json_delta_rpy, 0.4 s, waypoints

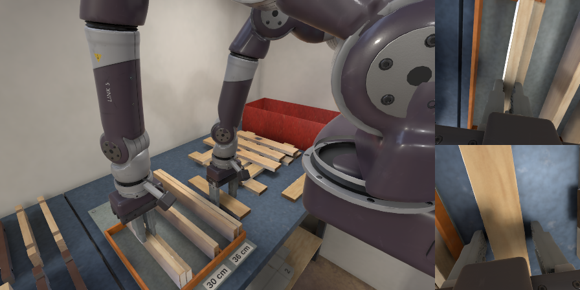R 396 63 15, 1 1 -100, -4 -100 -1, 63. L 400 313 67, 1 -1 -100, 1 -100 1, 13. Base. Camera 31 448 456, 64 -63 -44, -71 -71 -2

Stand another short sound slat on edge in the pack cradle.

{"right": {"rotation": {"roll": -0.1, "pitch": -0.1, "yaw": 0.0}, "grip": 0.32}, "left": {"position": {"x": 0.7, "y": -0.1, "z": -0.3}, "rotation": {"roll": 0.3, "pitch": -0.1, "yaw": -0.2}, "grip": 0.26}, "base": {"forward": 0.4, "left": 0.1, "turn_left": 0.0}}
